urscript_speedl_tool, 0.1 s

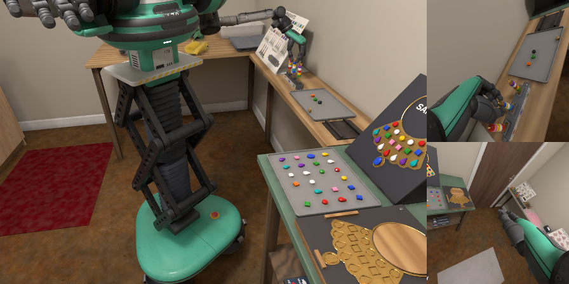R -226 71 418, 0 100 0, 70 0 -72, 30, tips 55 104 74, 27 143 97, 5 153 102, -18 145 97, -40 123 85. L 374 417 1330, 0 100 0, -88 0 48, 9, tips 15 -32 125, 21 -59 125, 4 -52 125, -13 -51 122, -28 -53 110. Base. Camera 1334, -2 55 84, 100 4 0

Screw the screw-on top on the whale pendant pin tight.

speedl(in_tool([0.000, 0.000, 0.000, 0.00, 0.00, 0.00]), a=5) # right
rq_move(177) # right
set_thumb([0.000, 0.000, 0.000]) # right
set_index([0.000, 0.000, 0.000]) # right
set_middle([0.000, 0.000, 0.000]) # right
set_ring([0.000, 0.000, 0.000]) # right
set_little([0.000, 0.000, 0.000]) # right
speedl(in_tool([0.002, -0.005, -0.006, 0.05, -0.01, 0.72]), a=5) # left
rq_move(255) # left
set_thumb([0.005, -0.060, -0.020]) # left
set_index([0.000, 0.033, -0.009]) # left
set_middle([0.000, 0.000, 0.000]) # left
set_ring([0.000, 0.000, 0.000]) # left
set_little([0.000, 0.000, 0.000]) # left
set_base([0.000, 0.000, 0.00])
